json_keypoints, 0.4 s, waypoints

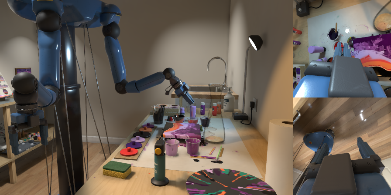R 363 -498 132, 0 0 -100, 1 -100 0, 94. L 547 423 175, 50 38 -78, 16 -93 -34, 9. Base. Camera 1161 -898 426, -58 80 -15, 81 59 -1
{"right": {"points": [362.9, -498.4, 252.0, 362.9, -441.3, 132.0, 363.5, -555.3, 131.9]}, "left": {"points": [486.5, 378.0, 268.1, 549.1, 409.9, 169.7, 544.4, 436.5, 179.5]}, "base": [0.0, 0.0, 0.000]}

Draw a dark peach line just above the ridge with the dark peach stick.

{"right": {"points": [362.7, -498.8, 251.8, 362.7, -441.7, 131.9, 363.3, -555.7, 131.7]}, "left": {"points": [486.2, 380.0, 266.4, 548.0, 416.4, 169.7, 544.7, 434.9, 176.6]}}
